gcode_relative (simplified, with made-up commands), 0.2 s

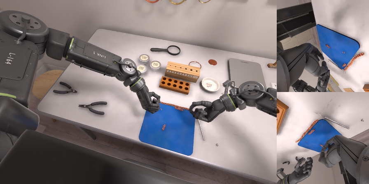R 403 -106 841, -11 99 -8, -40 -12 -91, 0, tips 14 34 90, 17 43 91, 6 37 57, -8 35 51, -18 34 46. L 396 6 825, 28 -86 -43, 93 13 34, 0, tips 15 -30 91, 15 -49 92, 5 -37 62, -8 -34 55, -18 -33 50. Camera 121 19 1324, 52 15 -84, 28 -96 0

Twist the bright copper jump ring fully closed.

T2 G91 G1 X2.7 Y-0.3 Z0.7 A3.8 B5.3 C5.5 S0.2
